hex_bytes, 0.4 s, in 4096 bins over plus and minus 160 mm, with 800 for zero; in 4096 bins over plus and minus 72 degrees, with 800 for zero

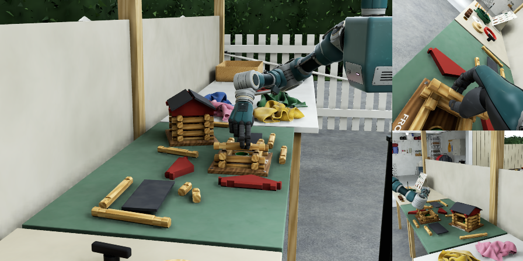R 162 426 1590, 0 100 0, -24 0 -97, 17, tips 15 31 124, 24 62 126, 7 63 125, -10 43 56, -22 42 51. Base. Camera 524, 0 23 97, 100 1 0

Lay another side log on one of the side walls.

7FD7EC815800800800FA3800800800800800800800800800800800800800800800800800800
